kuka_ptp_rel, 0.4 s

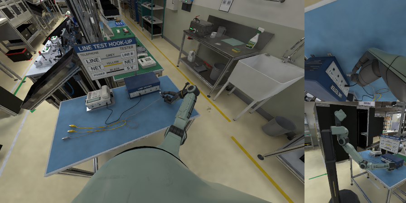R joints 41 37 69 52 -107 104, 684 -226 73, 59 81 -7, -11 0 -99, 0, tips 19 43 148, 22 69 150, 8 53 76, -13 51 67. Torso joints 620. Base. Head -12 50. Camera 106 -15 716, 63 -13 -77, -20 -98 0

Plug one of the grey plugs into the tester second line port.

PTP_REL {A1 -0.60, A2 0.68, A3 -1.51, A4 -0.50, A5 0.97, A6 -0.42}
